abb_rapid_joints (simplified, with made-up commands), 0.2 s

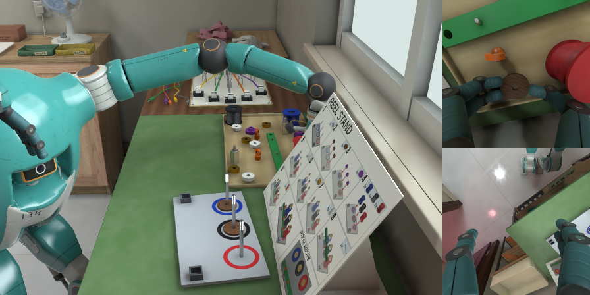R joints 163 85 -83 111 132 -111 -23, 379 -223 280, 0 0 -100, 0 100 0, 126, tips 0 -75 146, 12 74 147, -12 74 147. L joints 129 75 -113 52 -62 78 104, 634 482 6, 0 0 -100, -27 96 0, 38, tips 0 27 130, 12 -27 131, -12 -28 131. Torso joints 292. Base. Camera 1009 -551 628, -49 74 -46, 84 54 -2
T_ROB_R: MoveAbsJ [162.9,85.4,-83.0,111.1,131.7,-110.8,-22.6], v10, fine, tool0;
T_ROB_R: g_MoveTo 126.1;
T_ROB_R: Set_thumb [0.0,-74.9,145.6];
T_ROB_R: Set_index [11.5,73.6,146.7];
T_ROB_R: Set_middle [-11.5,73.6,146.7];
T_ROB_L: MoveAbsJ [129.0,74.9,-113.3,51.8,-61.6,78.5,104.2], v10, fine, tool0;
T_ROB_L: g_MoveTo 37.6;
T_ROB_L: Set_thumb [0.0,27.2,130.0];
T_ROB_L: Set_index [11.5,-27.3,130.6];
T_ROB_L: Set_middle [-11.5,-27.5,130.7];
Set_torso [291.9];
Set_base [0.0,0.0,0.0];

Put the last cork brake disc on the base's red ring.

T_ROB_L: MoveAbsJ [128.9,74.9,-113.3,51.7,-61.5,78.4,104.2], v10, fine, tool0;
T_ROB_L: g_MoveTo 22.8;
T_ROB_L: Set_thumb [0.0,24.1,128.6];
T_ROB_L: Set_index [11.5,-24.9,129.8];
T_ROB_L: Set_middle [-11.5,-25.0,130.0];
Set_base [-0.1,0.0,0.0];
